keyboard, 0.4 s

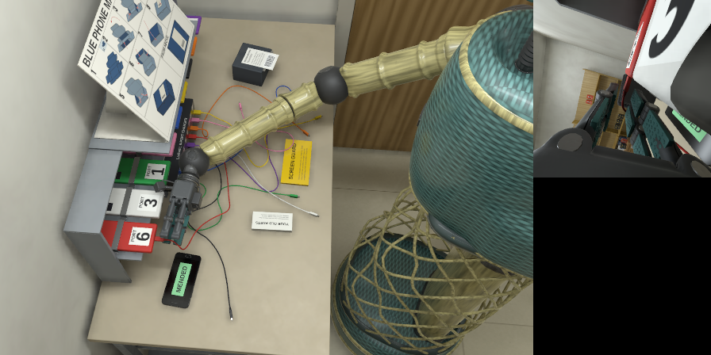R -247 1229 582, -18 0 -98, 0 100 0, 24. Base. Camera 1396, 0 85 52, 100 0 0

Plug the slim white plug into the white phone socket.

> d3 w3
